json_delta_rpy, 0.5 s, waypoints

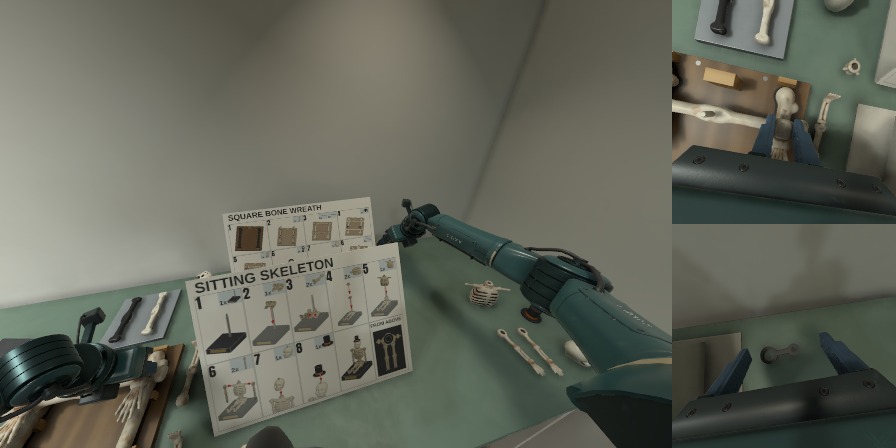R 674 -373 83, 57 4 -82, 8 -100 0, 96. L 427 311 66, 40 0 -92, 0 -100 0, 24. Base. Camera 115 -22 570, 81 -21 -55, -25 -97 0

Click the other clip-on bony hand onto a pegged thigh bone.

{"right": {"position": {"x": 0.1, "y": 0.0, "z": -0.6}}, "left": {"position": {"x": 0.4, "y": -0.1, "z": 1.2}, "rotation": {"roll": 0.2, "pitch": 0.1, "yaw": 0.1}, "grip": 0.00}, "base": {"forward": -0.1, "left": 0.1, "turn_left": 0.0}}
